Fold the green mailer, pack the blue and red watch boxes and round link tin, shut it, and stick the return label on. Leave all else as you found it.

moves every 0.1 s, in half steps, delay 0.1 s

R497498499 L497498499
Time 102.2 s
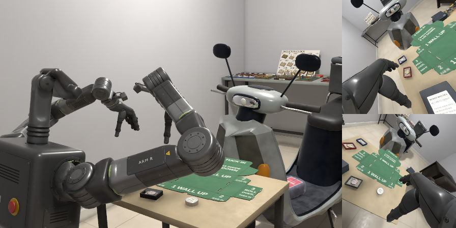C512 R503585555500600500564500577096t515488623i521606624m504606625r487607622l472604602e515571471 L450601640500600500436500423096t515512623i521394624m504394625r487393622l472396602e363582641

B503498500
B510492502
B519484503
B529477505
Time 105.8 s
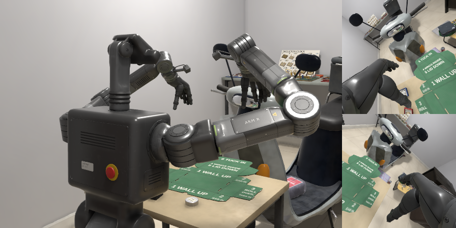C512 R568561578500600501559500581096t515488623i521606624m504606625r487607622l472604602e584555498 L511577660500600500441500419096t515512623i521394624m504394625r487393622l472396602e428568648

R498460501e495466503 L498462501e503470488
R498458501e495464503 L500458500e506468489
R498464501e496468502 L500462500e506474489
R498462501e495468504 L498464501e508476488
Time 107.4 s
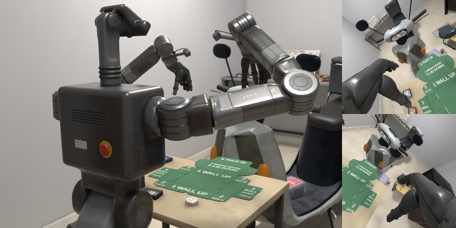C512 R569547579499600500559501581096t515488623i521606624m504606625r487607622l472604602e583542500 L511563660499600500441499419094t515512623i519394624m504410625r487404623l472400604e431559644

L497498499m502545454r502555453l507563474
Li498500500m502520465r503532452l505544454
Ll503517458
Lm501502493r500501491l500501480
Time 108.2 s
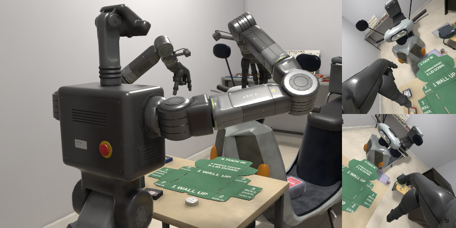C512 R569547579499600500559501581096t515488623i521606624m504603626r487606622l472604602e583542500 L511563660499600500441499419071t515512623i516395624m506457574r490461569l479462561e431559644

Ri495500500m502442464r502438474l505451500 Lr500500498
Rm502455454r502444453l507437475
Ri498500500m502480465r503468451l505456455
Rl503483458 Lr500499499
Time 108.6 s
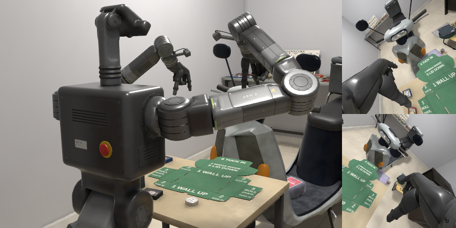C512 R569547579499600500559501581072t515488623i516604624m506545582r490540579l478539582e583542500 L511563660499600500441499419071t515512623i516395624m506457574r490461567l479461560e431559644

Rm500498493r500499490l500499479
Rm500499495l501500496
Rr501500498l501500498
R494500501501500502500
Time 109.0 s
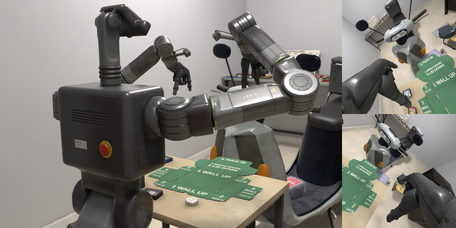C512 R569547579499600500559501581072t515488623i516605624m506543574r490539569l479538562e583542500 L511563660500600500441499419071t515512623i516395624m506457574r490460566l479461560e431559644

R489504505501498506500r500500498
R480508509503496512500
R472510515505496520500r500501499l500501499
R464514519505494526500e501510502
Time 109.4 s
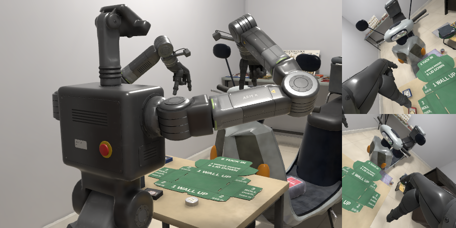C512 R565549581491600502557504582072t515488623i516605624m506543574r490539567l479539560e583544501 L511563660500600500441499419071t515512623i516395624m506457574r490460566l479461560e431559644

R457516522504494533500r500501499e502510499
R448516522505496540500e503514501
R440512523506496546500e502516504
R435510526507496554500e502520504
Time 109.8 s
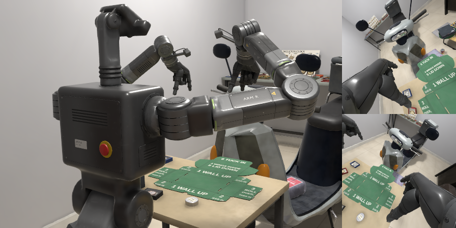C512 R554553586463593504551517584072t515488623i516605624m506543574r490540567l479539559e583547501 L511563660499600500441499419071t515512623i516395624m506457574r490460566l479461560e431559644

R431500527506498561500e503524501
R430494525504502571500e503530501
R432480525502506576500e502530504
R437470525499508584500e501530502
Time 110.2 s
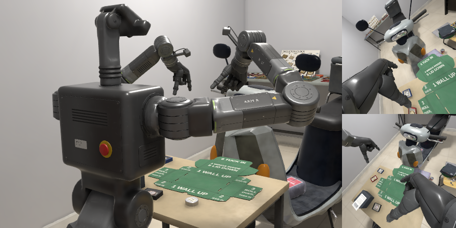C512 R538551592423564507538537585072t515488623i516605624m506543574r490540567l479539559e584552502 L511564660499600500441499419071t515512623i516395624m506457574r490460566l479461560e431559644

R446456527495512590500e500534504
R463446530491514596500e500536500
R484438536486518603500e499538503
R511436539480522606500e498538501
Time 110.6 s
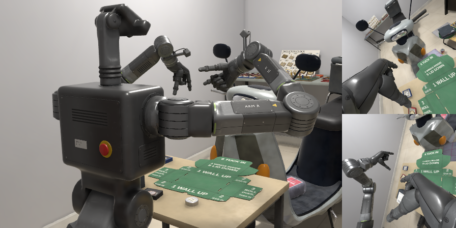C512 R529537599401500515512560579072t515488623i516605624m506543574r490540567l479539559e584559502 L511563660500600500441499419071t515512623i516395624m506457574r490460566l479461560e431559644

R538440544475524613500e497540495
R567450551471526614500e497540493
R596468555467526619500e495542494
R622494559463528620500e494542496
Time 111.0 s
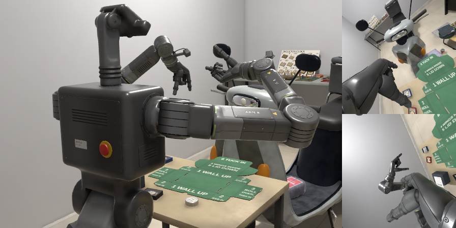C512 R548524612446428543462566564072t515488623i516605624m506543574r490540567l479539559e583568501 L511563660500600500441499419071t515512623i516395624m506457574r490460566l479461560e431559644

R639530559458528625500e492542493
R653568555455528628500e491544491
R653606546453530627500
R645644533450530626500
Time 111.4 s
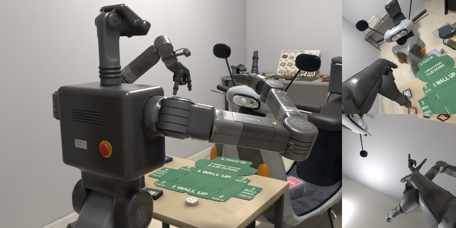C512 R579537624519430569429539559072t515488623i516605624m506543574r490540567l479539559e581576499 L511564660499600500441499419071t515512623i516395624m506457574r490460566l479461560e431559644

R630678515449530629500
R604704496450532626500
R576720478449534623500e487538486
R547718468449534614500e488534492
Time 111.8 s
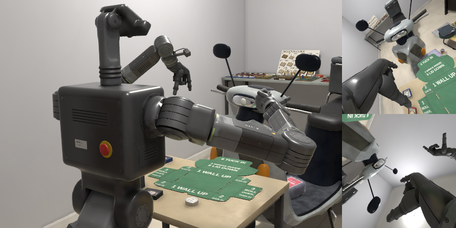C512 R605583624571504571430492571072t515488623i516605624m506543574r490540567l479539559e579585496 L511563660500600500441499419071t515512623i516395624m506457574r490460566l479461560e431559644

R522682472450530593500e490524511
R506638489450524569500e494514536
R488596503450512554500e497502556
R471570509452500544500e498496563
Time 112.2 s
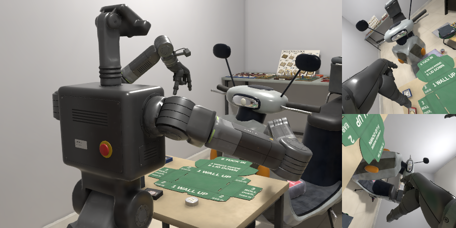C512 R608618620561565545450487586072t515488623i516605624m506543574r490540567l479539559e577588502 L511563660499600500441499419071t515512623i516395624m506457574r490460566l479461560e431559644

R459550506457492540500
R448540497460486538500
R444524493467482537500
R440514490470478536500e498486543
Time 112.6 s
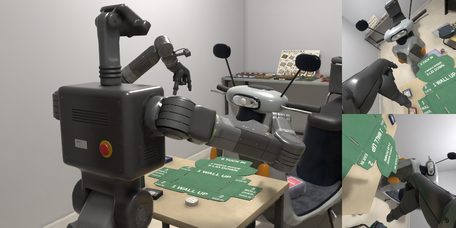C512 R597628619536589527444497583072t515488623i516605624m506543574r490540567l479539559e577586513 L511563660499600500441499419071t515512623i516395624m506457574r490460566l479461560e431559644

R441502492476476533500e499482540
R443492491479476532500e497484541
R447484491485476529500e496486535
R450480492488476527500e494486531
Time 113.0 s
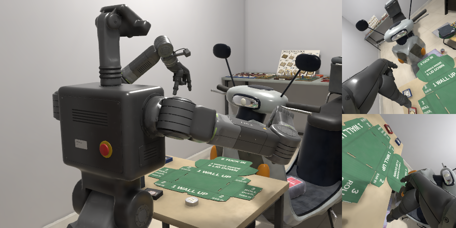C512 R583628617507598516430494571072t515488623i516605624m506543574r490540567l479539559e576583520 L511563660500600500441499419071t515512623i516395624m506457574r490460566l479461560e431559644

R456476491491480524500e495488527
R462476493494482520500e496488524
R469478494497484517500e496490520
R475480494497486512500e497492517
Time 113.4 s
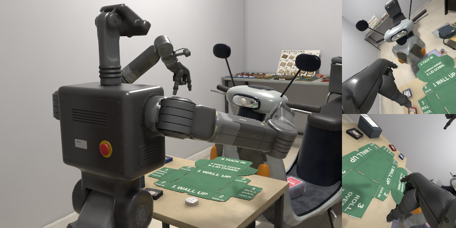C512 R575624616493599512423487562072t515488623i516605624m506543574r490540567l479539559e576580525 L511563660500600500441499419071t515512623i516395624m506457574r490460566l479461560e431559644

R480482496498490510500e498494514
R488488497499494507500
hold
hold
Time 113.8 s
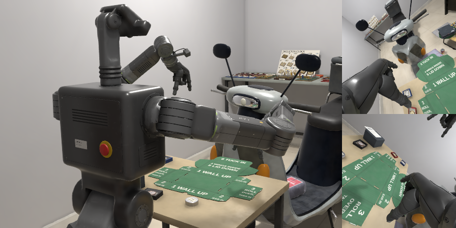C512 R572621615487599511421483558072t515488623i516605624m506543574r490540567l479539559e575580526 L511563660500600500441499419071t515512623i516395624m506457574r490460566l479461560e431559644

R497498499500500500500
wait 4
R497496497
hold
R497496497
hold
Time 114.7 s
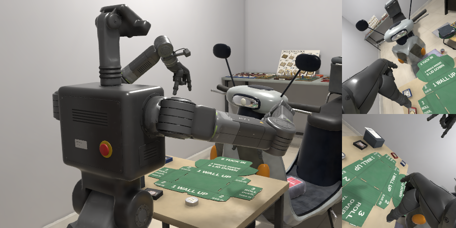C512 R572621615487599511421483558072t515488623i516605624m506543574r490540567l479539559e575580526 L511563660500600500441499419071t515512623i516395624m506457574r490460566l479461560e431559644

hold
R499502498t500502500i500499500 L494532501500532496500t500498500i500501500
R499508498t500507502i500493502 L489568501500566491500t500493502i500507502
R496510502t500512501i500489501 L486588502501580488500t500488501i500511501
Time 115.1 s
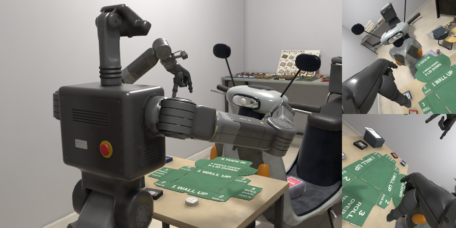C512 R572622615487599511421483558068t515490624i516603624m506543574r490540567l479539559e575580526 L511570660502600500424501435068t515510624i516397624m506457574r490460566l479461560e425566644

R496508502t500514500i499485498 L487590501501580488500t500486500i500515498
R497510499t500511497i499488495 L489596501501580488500t500489497i500512495
R499512498t500509492i500489487 L491600500501580488500t500491492i500511487
R499518498t500511485i501488485 L494604501501580488500t500489484i500512484
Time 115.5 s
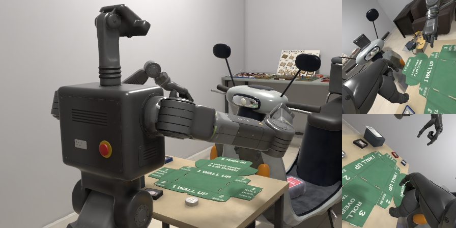C512 R572625615487599511421483558043t515506622i515585620m506543574r490540567l479539559e575581526 L509591661509600497401509488043t515494622i516415620m506457574r490460566l479461560e414580642

R499526498t501510485i502489488 L494606501501580488500t501490485i501511488
R499538498t501511489i501490494 L496608500501580488500t501489490i501510495
R499544498t501508497i500499500 L496612500502576490500t500492497i500502499
R499548498t500507498i500496498m500500499r500500498l500500499 L498618501503558492500t500493498i501504498m500500499r500500499l500500499
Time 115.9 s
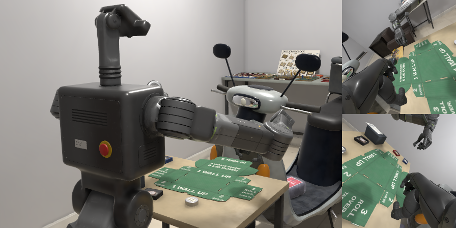C512 R572633615487599511421483558024t517519607i517573608m506543574r490540567l479539559e573585527 L508614661514599490411516543023t517481607i517428608m506457574r490460566l479461560e419589639

R499550498t500501500i500498500m500501500r500500499l500500501 L499620498504536494500t500499499i500502500m500499500r499500500l501500500
R497548499t500502499i500496499l500500501 L498626496503518497500t500498499i500503500l501500500
R497544497i500498501m500500501r500500501 L497620499m500500501l500500501
R498526496t500503500 L497578499t500498500
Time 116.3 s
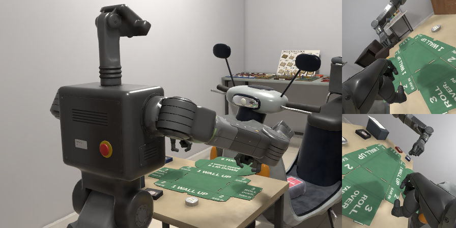C512 R572643615487599511421483558019t517523606i517570607m506544574r490540566l479539560e571589529 L509641661515598489420519558019t516478606i517430607m506456574r490460566l479461560e425597634

R499508498t500506498i501493498m500500499r500500499l500500499 Lt501495499i501506498m500500499r500500499l500500499
Rt500501500i500499500m501500500r499500500 Lt501488496i502513495m500500497r500500497l500500497
Ri500501500r499500500 L497496499t500499500i500501500m500500499r501500500l501500500
Rm500500501r500500501 Lt500503501i499495502m500500501r500500501l500500501
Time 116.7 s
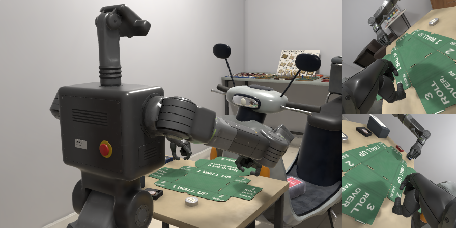C512 R572645615487599511420483558015t517525606i517568607m507544574r490540566l478539559e570590529 L508644661515598489420518558007t517469604i518438605m506456572r490460565l479461558e426598633

hold
Rl501500500 Lt500503501
L497496499
hold
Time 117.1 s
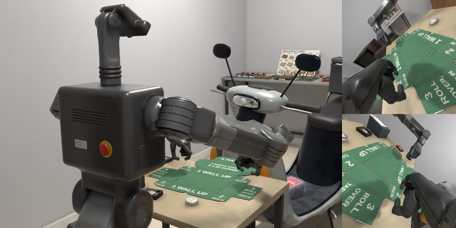C512 R572645615487599511421483558017t517524606i517569608m506544574r490540566l479539559e570590529 L508644661515598490420518558017t517475606i517431607m506456574r490460566l478461560e426598633

hold
hold
R496520502 L498520501
R495538504e486508522 L499540503
R495540503500498500500e486506522 L499542503
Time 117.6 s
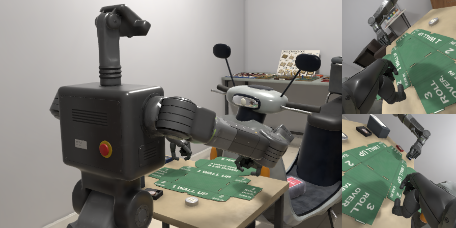C512 R572648615487599511421483558017t516524606i517569608m506544574r490540566l479539559e569591531 L508647661515598489420518558017t517475606i517431607m506456574r490460566l478461560e427599632

R498524501 L500526500
R499516498 L499516498
R497510499 L497508499
L497504499500500500500
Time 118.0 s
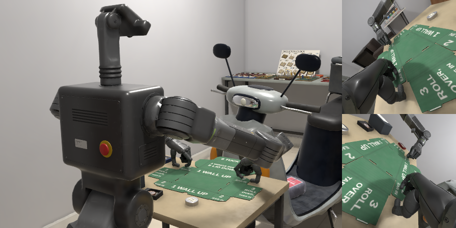C512 R572653616486599511420483558017t516524606i517569608m506544574r490540566l479539559e567592533 L508653662515598489420518558017t517475606i517431607m506456574r490460566l478461560e429600631

hold
hold
hold
R499502498 L499500498
R499504498 L499504498
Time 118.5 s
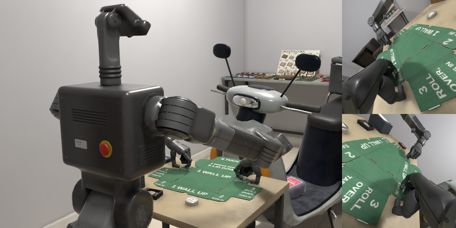C512 R572654616487599511420483558017t516524606i517569608m506544574r490540566l479539559e567592533 L508654662515598489420518558017t517475606i517431607m506456574r490460566l478461560e430600631

R498504496
hold
Rt501500501
Rt501499501
R497502499 Lt500501501
R492502502500502500500t501499501 L506502493
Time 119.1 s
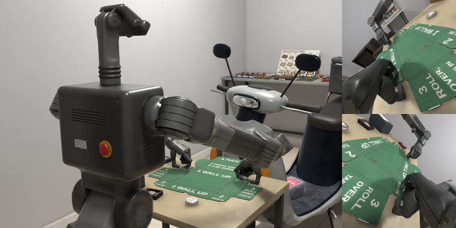C512 R572654616487599511420483558017t516525606i517569608m506544574r490540566l479539559e567592534 L508654662515598490420518558017t517475606i517431607m506456574r490460566l478461560e430599631

R485500507502502499500 L510500489
R484500508 L512500488
R487500506 L508500490
R489494505499498503500 L508494490
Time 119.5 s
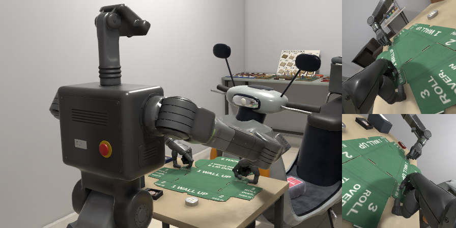C512 R570654617488599511420483558018t517524607i517569608m506544574r490540566l479539559e567592533 L510654661514598490420518557018t517477607i517431607m506456574r490460566l478461560e431600631

R489486505 L507488490
R487474506499498503500 L509474491t500498499
R485462507t500503498 L510462489t500496498e495488509
R478456510 L517456484e498486510
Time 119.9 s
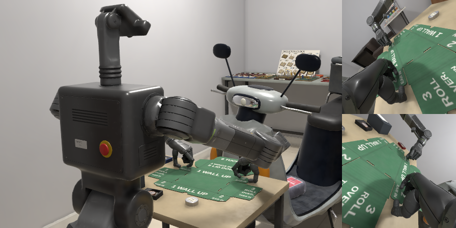C512 R570651618487599510420483558020t518521609i517569608m506544574r490540566l479539559e568591533 L511651660514598490420518557021t518479609i517431607m506456574r490460566l478461560e429599632

R472458515t499505497 L521458479t499494497
R467464519 L529464476
R463470524t500506498 L534470473t500494498
R460480527t500505499 L535480471t500494499
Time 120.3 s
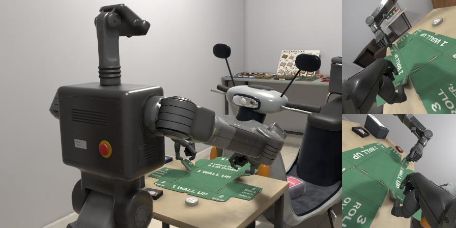C512 R565642620487599510420483558019t517523605i517569608m506544574r490540566l479539559e569588533 L515642657515598490420518557018t517477605i517431607m506456574r490460566l478461560e430597633

R460488527 L534486473t500495499
R459502525t500502501 L522494481t500498501
R459514525
R461526525t499498503 Lt500501502
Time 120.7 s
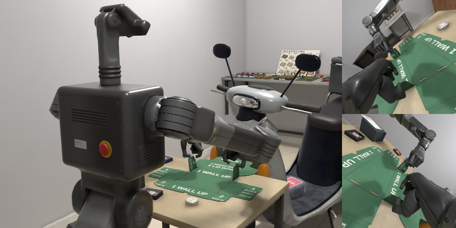C512 R557640626486598511420483558012t517529603i517569608m506544574r490540566l479539559e566589537 L521639653515598489420518558013t517471604i517431607m506456574r490460566l478461560e433597632

R465536520499500503500t499496503 Lt500502502
R474534516506500508500t500496502e480516518 Lt500504502
R484534509509500511500t500497502 Lt500504503
R494532501506500508500t500497502 Lt500505503
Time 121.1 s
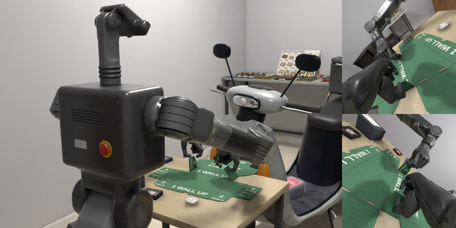C512 R551647631483598512421479557016t517526606i517569608m506544574r490540566l479539559e562593541 L521639653515598489420518558014t517472605i517431607m506456574r490460566l478461560e433597632

R496528500 L501504497
R497514499 L514510487t500505503
L527518477
R499502498 L533532472
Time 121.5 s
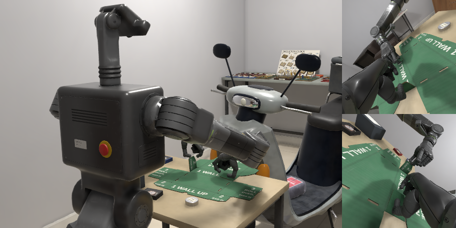C512 R550652631480597514421476557018t516524607i517569608m506544574r490540566l479539559e560594542 L523639651515598489420518558015t517474605i517431607m506456574r490460566l478461560e435597631

Rt501499500 L530544475t499506504
Rt501499500 L522538481495500494500
L512532488492500488500
L504532494493500490500t500499500
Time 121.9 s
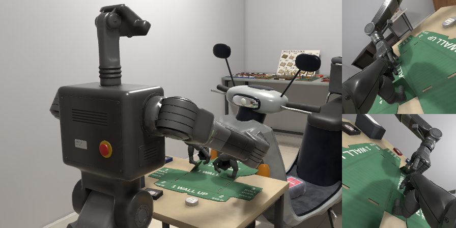C512 R551652631480597514421476557017t517524606i517569608m506544574r490540566l479539559e560594542 L529647647517598487421521557020t516479608i517431607m506456574r490460566l478461560e439600627

L503526497t501499499
L499516498t501499499
R497496499 L499500498t501499499
R497474499497500493500 L499474498505500506500
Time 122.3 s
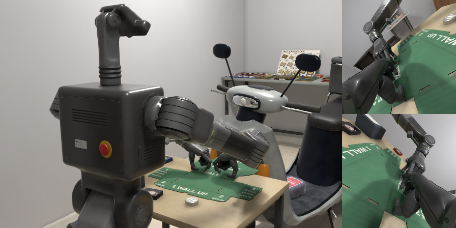C512 R551652631480597514421476557017t517524606i517569608m506544574r490540566l479539559e560594542 L529652646520597485422525557018t517477607i517431607m506456574r490460566l478461560e441601626

R499448498492500488500 L499448498509500511500
R511432491494500492500 L487432506t500499499
R522432481t500501500 L474434514502500504500
R532440474 L463442524t500499500
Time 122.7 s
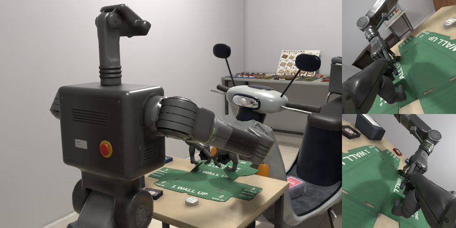C512 R552642630486598510420483557018t517523607i517569608m506544574r490540566l479539559e565589539 L528642647515598489420518558017t517476606i517431607m506456574r490460566l478461560e437598630

R534454473 L463454526e472480521
R522472481 L475472518
hold
R499498498
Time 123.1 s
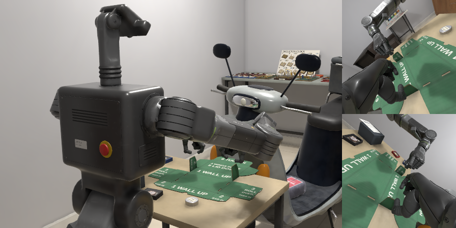C512 R558634626486598510420482557017t517524607i517569608m506544574r490540566l479539559e569587535 L522634652514598489420518558017t517476607i517431607m506456574r490460566l478461560e433595633

hold
hold
hold
R486498449e524504443 L455498470
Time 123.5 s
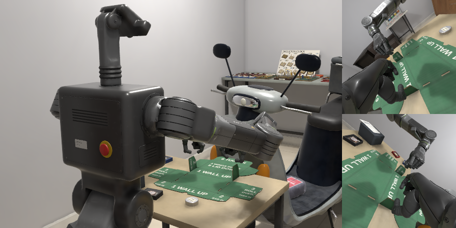C512 R558634626485598510420482557017t517524607i517569608m506544574r490540566l479539559e569587535 L522634652514598489420518558017t517476607i517431607m506456574r490460566l478461560e433595633

R471498399e545508387 L412498443
R466498373e542508366 L390500429
R464498374e528502375 L391498427
R469506384e517496384 L398508432
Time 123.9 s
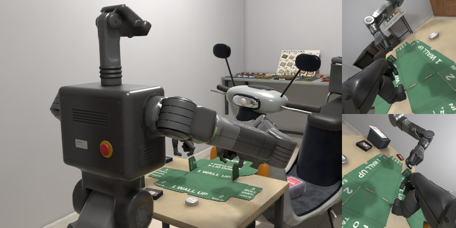C512 R552634603486598511420483557017t517524607i517569608m506544574r490540566l479539559e577587510 L502634639515598490420518558017t517476607i517431607m506456574r490460566l478461560e408602632

R472518396 L409520441
R475550408 L419552449
R477590420 L431590455
R484596446 L452594467
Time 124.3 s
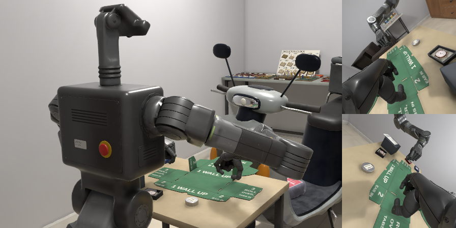C512 R547642585486598510420483557017t517524607i517569608m506544574r490540566l479539559e577589491 L487642629515598490420518558017t517476607i517431607m506456574r490460566l478461560e388606625

R493568475500500500500 L478566486
R495534498 L498534496
R491512509 L510512493
R489502509 L511502491
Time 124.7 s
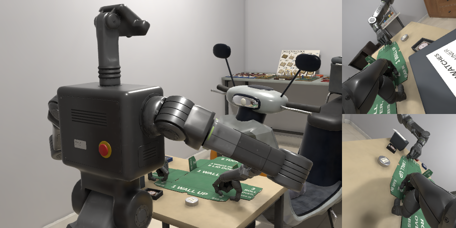C512 R545654580486598511420482558017t517524606i517569608m506544574r490540566l479539559e575593490 L483654625515598489420518558017t517476606i517431607m506456574r490460566l478461560e387609621

R488502508 L513502490
R490498507 L510498493
R490490507t500501500 L510492493
R490480507 L509480491
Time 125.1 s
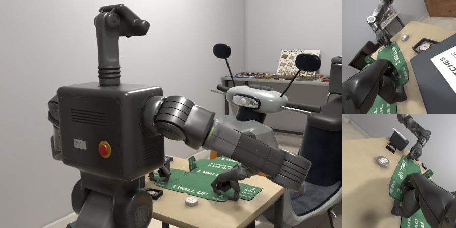C512 R544654581486599510420483558019t517522607i517569608m506544574r490540566l479539559e575593491 L484654625514598490420517558019t517478607i517431607m506456574r490460566l478461560e388609622

R488466508t499503498e508484503 L511468491
R483458510t499505497 L514458487t499495497
R475456514 L520456482
R469460519t499506497 L527460477t499493496
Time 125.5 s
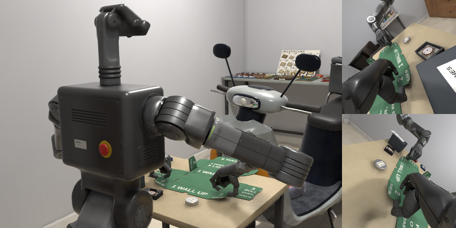C512 R543647582486599510420483558021t517521607i517569608m506544574r490540566l479539559e576589491 L486647624514598490420517557021t517479608i517431607m506456574r490460566l478461560e388607623

R464466523t499507497 L532468474t499493497
R462476526 L536476473
R462484528t500505499 L538484474t500495499
R462494528 L529490478
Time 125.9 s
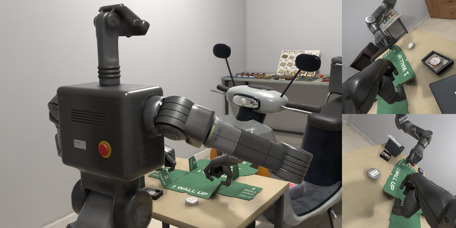C512 R536640587486598510420483558015t516527603i517569608m506544574r490540566l479539559e577590496 L492641619514598490420518558015t517473603i517431607m506456574r490460566l478461560e394608625

R461506529t501501501 L515496489t500499501
R462518526t500498503 Lt500501502
R465530525t500496504 Lt500503503
R472534520504500505500t500496504 Lt499504504
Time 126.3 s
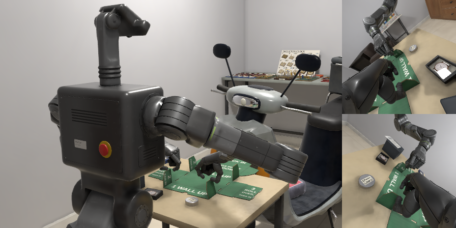C512 R528643593486598510420483557013t517528604i517569608m506544574r490540566l479539559e575593503 L495640617514598489420518558012t517471603i517431607m506456574r490460566l478461560e396608625

R483534512507500510500t501496503 Lt499505504
R491534504507500510500 Lt499505504
R495530503e493514499
R498520501t500498501 L510510493t500505504
